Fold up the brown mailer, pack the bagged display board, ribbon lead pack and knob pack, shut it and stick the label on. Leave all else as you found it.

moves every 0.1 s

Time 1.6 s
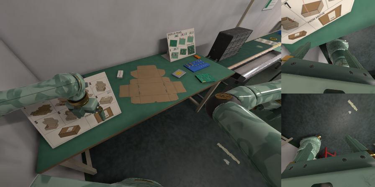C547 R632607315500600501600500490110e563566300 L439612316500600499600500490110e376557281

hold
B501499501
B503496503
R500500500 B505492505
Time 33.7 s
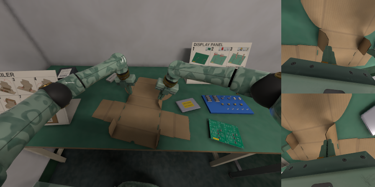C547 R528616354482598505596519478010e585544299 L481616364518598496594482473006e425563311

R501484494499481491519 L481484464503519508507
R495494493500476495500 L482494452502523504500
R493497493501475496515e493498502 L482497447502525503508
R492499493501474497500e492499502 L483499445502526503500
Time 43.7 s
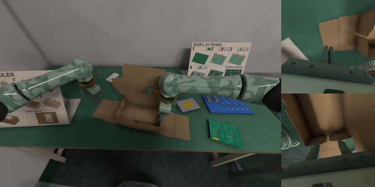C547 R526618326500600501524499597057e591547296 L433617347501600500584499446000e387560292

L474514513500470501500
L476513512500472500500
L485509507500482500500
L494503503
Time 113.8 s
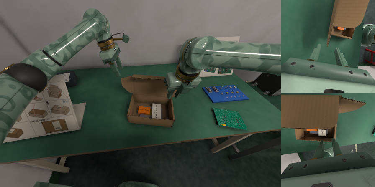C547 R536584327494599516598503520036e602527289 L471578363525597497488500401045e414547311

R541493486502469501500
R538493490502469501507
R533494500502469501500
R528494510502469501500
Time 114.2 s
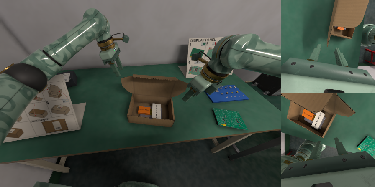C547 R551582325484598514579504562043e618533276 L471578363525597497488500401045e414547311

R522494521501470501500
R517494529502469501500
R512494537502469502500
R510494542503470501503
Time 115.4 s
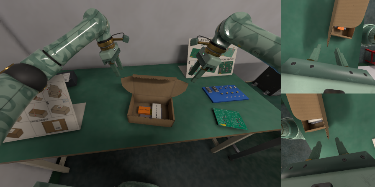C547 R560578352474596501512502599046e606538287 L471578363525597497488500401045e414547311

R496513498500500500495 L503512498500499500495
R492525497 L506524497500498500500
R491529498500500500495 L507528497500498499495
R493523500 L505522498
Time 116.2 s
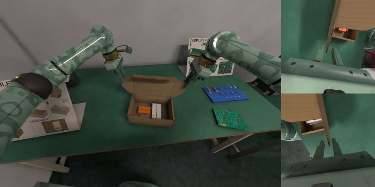C547 R557590352474596501511502599026e605545287 L474589362526597497490500401025e415554310

R499499500500500500495 L500499500500500500495
hold
R500499499500500500495 L500499499500500500495
hold
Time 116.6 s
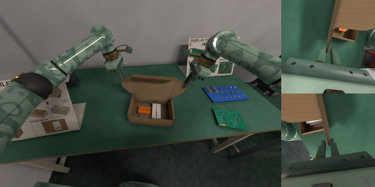C547 R557590352474596502511502599016e605545287 L474589362526597497490500401015e415554310

R500499499500500500495 L499500499500500500495
hold
R500500500500500500497 L500500500501500500497
hold
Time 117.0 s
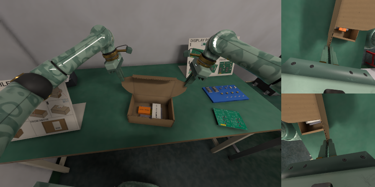C547 R557590352474596501511502599005e605545287 L474589362526597498490500401005e415555310

R500500499500500500497 L500499499500500500497
R500499499 L500499499
hold
R500499498500501500500 L500499499500499500500
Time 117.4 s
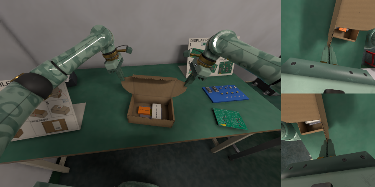C547 R557590352474596502512501599002e605545287 L474589362526597498490500401002e415554310

R499499495500508500500 L500499496500492500500e496504497
R497499492500515500505 L500499492500485500505
R497499491499518500500 L501499490500482500500
R496499490499518500500 L502499490500481500500
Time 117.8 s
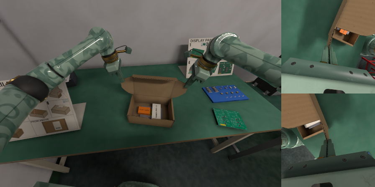C547 R556590349475597508533501595002e609545285 L474590359525597503511500401002e412556309

R496500491499518500500 L503500490500481500500
R495499491499519501500 L503499490500481500500
R494499491499519501500 L504499490500482500500
R494499492499519500500 L504499491500482500500
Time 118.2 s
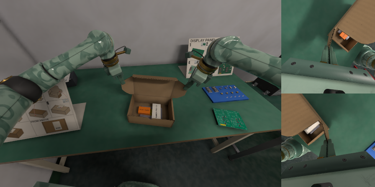C547 R554590346478596515558501582002e612543282 L475590356523597511538501408002e408555307

R493499493499518500500 L505500491500481499500
R493499493499518501500 L505499491499481499500
R493499493499518501500 L506499491500482500500
R493500493500519501500 L506499492500482500500
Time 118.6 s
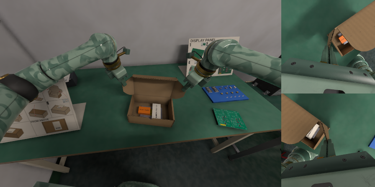C547 R552590343483596520578501563002e613541281 L477590352519597517562501422002e406553307

R492500494500519500500 L507500493500482499500
R491499494500518500500 L507500493500481499500
R491499494500518501500 L507499493500481499500
R491500495501518501500 L507499493501482499500
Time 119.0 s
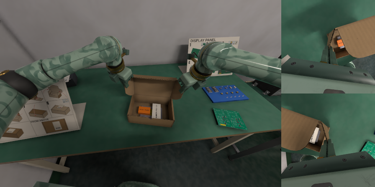C547 R548590341489596525592500539002e612539282 L480590350515596522582501442002e407551308

R491500495501518501500 L508500493502482499500
R491500495502518501500 L508500493502482499500
R491501495502518501500 L508501493503482498500
R490501495503518502500 L508501493503482498500e508499503
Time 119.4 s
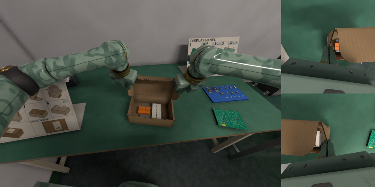C547 R545590339496595531599500513002e609536285 L483590347509595529594502466002e410548309

R490501495503518502500 L509501493503482498500
R490502495504517502500 L509502493504483498500
R491504494506516502500 L508504493506485497500
R492505493508514501500 L506505491508487497500
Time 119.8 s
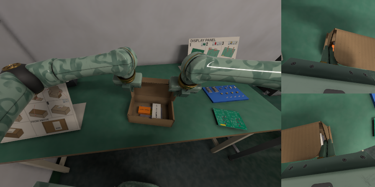C547 R541592337504592538599501488002e606534287 L486592344503593538600501491002e414547311

R494507490511509500500 L503507489511491497500
R497510487515504499500 L501509487515496497500
R498513486517501499500 L500512486517499498500
R498514486517500499500 L499514486517500498500
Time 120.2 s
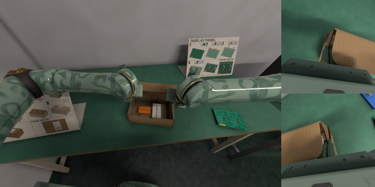C547 R540596333508580559598503482002e605537288 L487596339503581558600499497002e413551310

R498515487517499499500 L499515488517500498500
R498516487517499498500 L499515489518501498500
R499517488517499498500 L499516489518501499500
R499516489515499498500 L499515490516501499500
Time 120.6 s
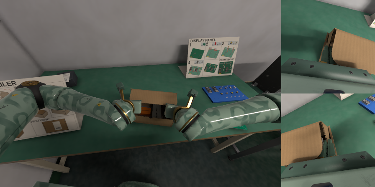C547 R540603328510562578599504484002e604548288 L486603335505563578600497495002e413561308

R499510493509499499500 L499509494510501499500
R499504496503499500500 L500503497
L500500500
L500500500
hold
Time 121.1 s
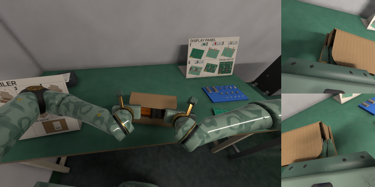C547 R539605327510557582599504485002e603553288 L486605334507558581600497494002e413565306

hold
R500500499500499500512 L500499500500500500490
R501499497499498499500
R502494487497498499500
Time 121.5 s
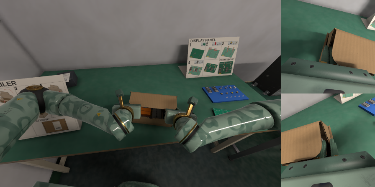C547 R540604326509558581599503486014e604553287 L486605334507558581600497494002e413565306

R505490478492498500500
R515493477484497500500e522477487
R523497482477495499505
R522489491476489495500
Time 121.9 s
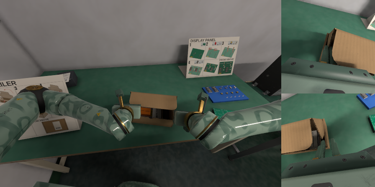C547 R546602317506576565600499492019e612545282 L486604334507558581600497494002e413565306

R517477498479483492507
R512469503482479489500
R508466506484477488509
R503468508484475489500
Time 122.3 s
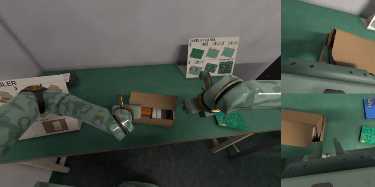C547 R551591318502588547597486520035e619530275 L486604334507558581600497494002e413565306

R499471510484475491512
R493477511485474492500
R488483511486473493514
R484488511486473494500
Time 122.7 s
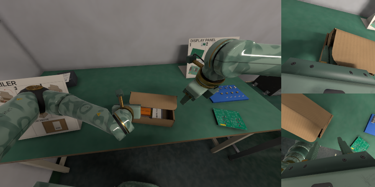C547 R548581322500596527580484558061e614523278 L486604334507558581600497494002e413565306

R481492511486473495510
R476497509486473497500
R471502506486474499507
R466508503486474500500
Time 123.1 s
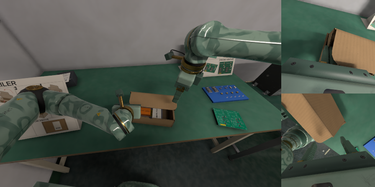C547 R536580327498600502546499589078e603523288 L486604334507558581600497494002e413565306

R463512500486474501503
R464516499487476502500
R469519500489480503496
R481521501493487502500
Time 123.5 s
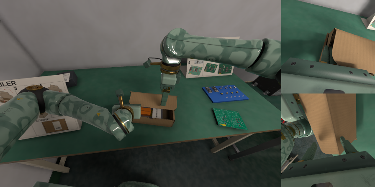C547 R523586327497599484517516597077e587529297 L486604334507558581600497494002e413565306

R492520502496494501500
R499514502
R500511500 L500498500501500500512
R500509498500500500500 L500498500501501501500
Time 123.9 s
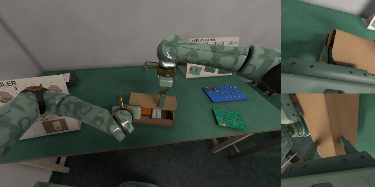C547 R521591328497598481511519598077e584533299 L486605334506557582600497494014e413565306

R500507497500500500497 L499497499500501501500
L496492490497501501500
R501504499501501500500 L491487481494501501500e493494499
R501505499 L482491480486502503500
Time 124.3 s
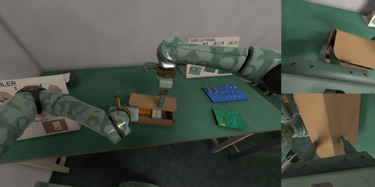C547 R521592328497598481512519597075e584534299 L483602328507562578600500492014e411564306

R500505499502500499497 L475498486478504505505
R500505499502500499500 L473497492476508507500
R500504500503500500491 L475490496478512510508
R501506500509500499500 L478483498481517512500
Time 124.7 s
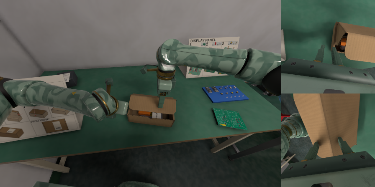C547 R521594328498599485511515598063e584535299 L472599326506584554597507478024e399553303

R501508500515500498492 L480479501482519512506
R501509501519501498500 L480477502483520513500
R501510501520501498494 L482478502484519512500
R501512501520500498500 L489485501490513508500
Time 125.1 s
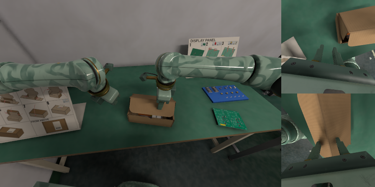C547 R521598328501599513512487598049e588536297 L465590327503595532585514450030e392542300

R501514501520500497494e506511498
R501514501519500498500
R501515500518500498500
R501517499516500498500
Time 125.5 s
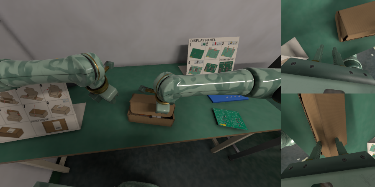C547 R522604328504592539511461591044e590540297 L464589326503595531584514448030e392541300

R500519496511500499508
R499520491
R499519487498500500518
R498517481492500501500
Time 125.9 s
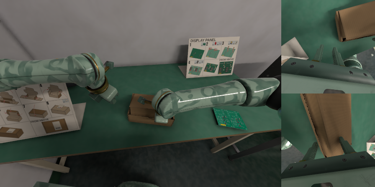C547 R521611324504590543511456589070e589545297 L464590326503595531584514448030e392541300

R497514478487500501504
R498514481485500502500
R499514488484500502500
R500515494488500502500
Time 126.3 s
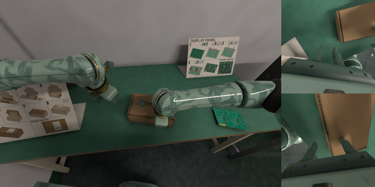C547 R520617318502597524511476596075e589548296 L464590326503595531584514448030e392541300

R500513497493500501500
R500508499497500500500
R500506499
hold
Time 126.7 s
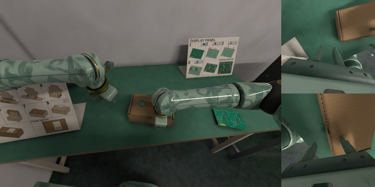C547 R520619318502598522511478597075e589550296 L464590327503595531584514448030e392541300

hold
hold
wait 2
L499500501
L499500502
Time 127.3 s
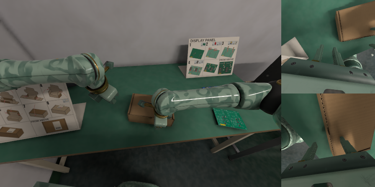C547 R520619318502598522511478597075e589550296 L464590327503595531584515448030e391541300

hold
hold
hold
R500490499 L507508489491500501510
R501475500498500501495 L514516477482501502520
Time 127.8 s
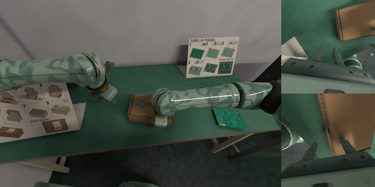C547 R520618317502598521511479597074e589549296 L465591325502596526584512447038e393541301

R507466508501499501500 L517519471479502503500
R513468514505498501487 L516517472480502502500
R521473524511497501500 L510510482488501501500
R527477533515497502488
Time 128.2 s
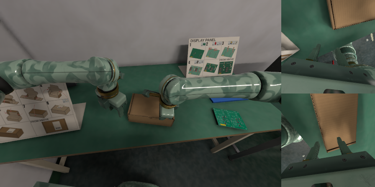C547 R524606322500597526510474596057e596541294 L471597315500600502583501444050e400542305

R531480537516496502500 L500500499499500500500
R533481538517496502490
R533484539518496502500
R533487539518496502494
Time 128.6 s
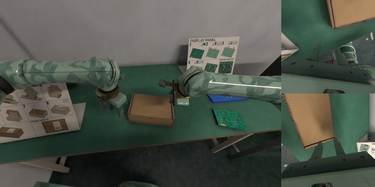C547 R537598338495588548506452588035e609543285 L471598315500600500583500444050e400542305

R533491539518495502500
R533495538518495502500
R533500538518496502500
R534504538518496502500
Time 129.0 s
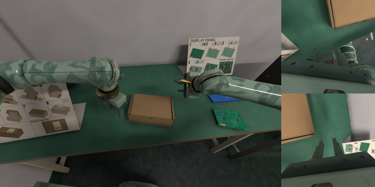C547 R553595357488571570502430571029e617549276 L471598315500600500583500444050e400542305

R534508538518495502500
R533510538518495502500
R532510537518496503500
R530509533517496503500
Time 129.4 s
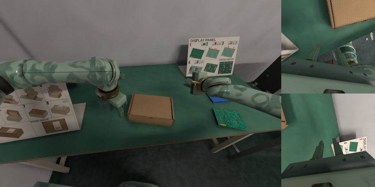C547 R567599373481551584500414552029e620556270 L471598315500600500583500444050e400542305

R519506520511497501500
R507503507
hold
hold
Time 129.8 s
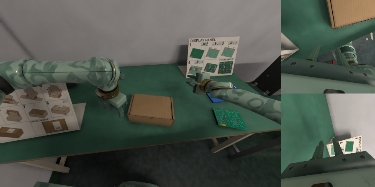C547 R572600379478542588500410543029e620560269 L471598315500600500583500444050e400542305

hold
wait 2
L500500499
R500500500 L500500498
hold
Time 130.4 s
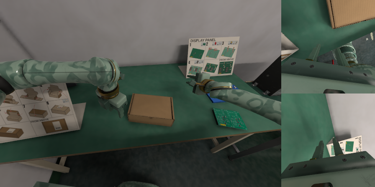C547 R572600379478542588500410543029e620560269 L471598315500600500583500444050e400542305

hold
hold
B500501502
B502503510
B504506521
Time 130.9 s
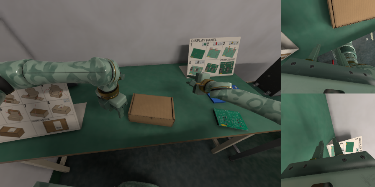C547 R572600379478542588500410543029e619560270 L471598315500600500583500444050e399542306

B507509531
B509513541
B510516551
B511518560
